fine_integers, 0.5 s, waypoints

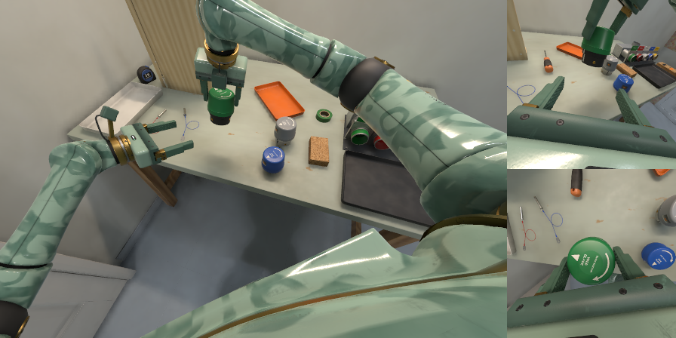R 598 -112 204, 25 7 -97, -41 -90 -17, 73. L 555 24 157, 29 -92 -26, -95 -30 1, 90. Camera 149 -26 519, 52 -21 -83, -37 -93 0
59827,-11228,20366,-29227,6571,-3472,7264,55479,2405,15713,16505,-11967,12544,8981

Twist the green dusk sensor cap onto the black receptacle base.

63890,-22558,19366,-29876,6209,-4211,6285,55369,2671,15713,16478,-11988,12532,8981
